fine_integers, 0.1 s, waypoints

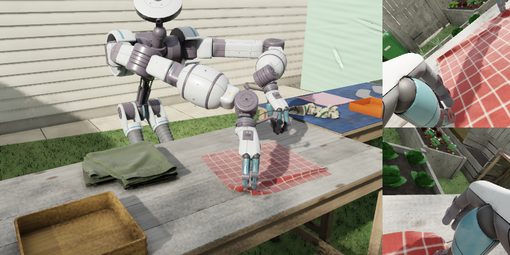R 1044 -123 851, 6 -1 -100, 74 -67 5, 50, tips 21 23 154, 30 93 155, 6 93 154. L 792 237 877, 10 0 -99, -98 14 -10, 4, tips 22 -45 154, 30 -71 155, 6 -70 154. Base. Camera 1803 -798 1383, -81 48 -33, 52 86 -2
104369,-12297,85058,28437,12652,793,5019,2125,2278,15365,2966,9329,15480,579,9345,15413,79205,23714,87678,-20069,23143,-1078,449,2158,-4544,15367,2989,-7050,15487,615,-7017,15425,0,0,0

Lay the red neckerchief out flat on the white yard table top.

104621,-12603,83073,28426,12664,791,5024,2146,2218,15325,3004,9359,15451,582,9351,15409,79206,23728,87672,-20070,23149,-1071,476,2153,-4514,15324,2991,-7066,15407,617,-7035,15434,35,11,-5
